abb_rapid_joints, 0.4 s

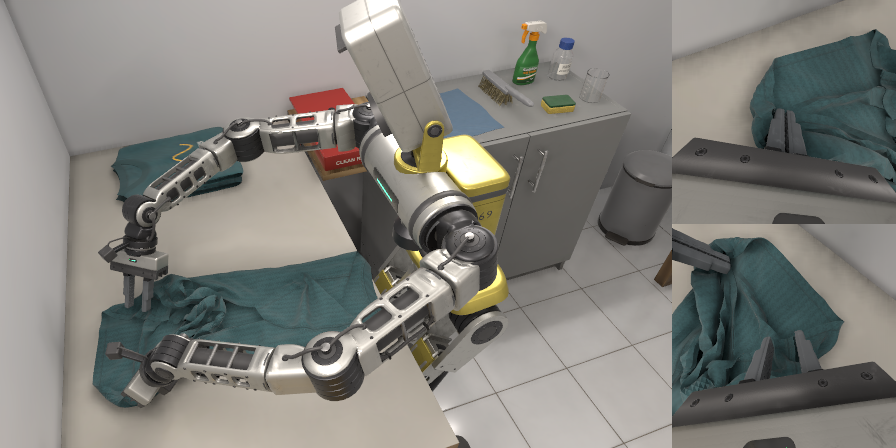R joints 84 23 -92 55 -79 56 -27, 642 -99 836, 29 40 -87, 81 -58 0, 31. L joints 79 21 -94 56 -90 41 -7, 666 80 799, 46 -39 -80, -64 -77 0, 2. Torso joints 330. Base. Camera 474 741 1748, -24 -69 -68, -94 34 -1
T_ROB_R: MoveAbsJ [83.6,22.8,-91.7,54.9,-79.3,56.0,-26.7], vmax, fine, tool0;
T_ROB_R: g_MoveTo 31.2;
T_ROB_L: MoveAbsJ [79.1,20.7,-94.2,55.5,-90.0,40.6,-6.5], vmax, fine, tool0;
T_ROB_L: g_MoveTo 2.0;
Set_torso [329.8];
Set_base [0.0,0.0,0.0];

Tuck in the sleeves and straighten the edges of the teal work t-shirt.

T_ROB_R: MoveAbsJ [80.3,18.6,-89.9,44.0,-77.2,55.8,-35.1], vmax, fine, tool0;
T_ROB_L: MoveAbsJ [79.0,20.6,-94.2,55.3,-89.9,40.7,-6.7], vmax, fine, tool0;
T_ROB_L: g_MoveTo 1.9;
Set_base [-0.2,0.0,0.0];
